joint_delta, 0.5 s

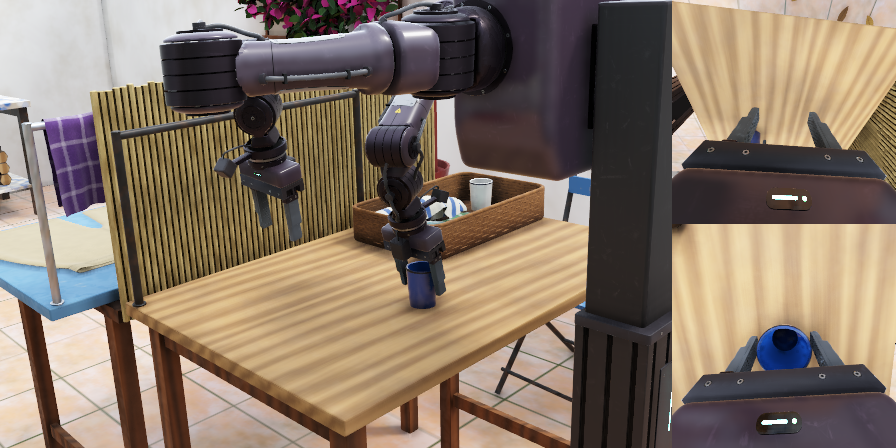R joints 93 -10 -129 98 -66 2 106, 316 -14 43, 0 -26 -97, -100 -1 0, 74. L joints 93 72 -96 123 -76 2 51, 402 247 203, 8 -18 -98, 100 0 8, 70. Torso joints 795. Camera -588 998 583, 72 -63 -29, -67 -74 -5

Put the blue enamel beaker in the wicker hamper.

R500504502501501502500486
